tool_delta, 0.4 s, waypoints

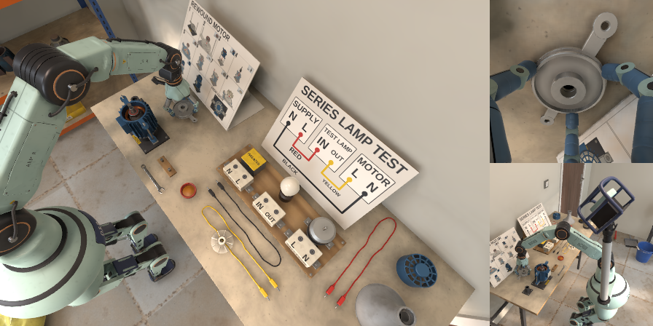R -248 842 650, 0 100 0, 77 0 63, 80, tips 0 -52 146, 39 23 146, -40 24 146. Base. Camera 865, 0 90 43, 100 0 0

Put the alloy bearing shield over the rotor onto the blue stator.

R500500489500500500485t500539489i456473477m544471477 B500500500
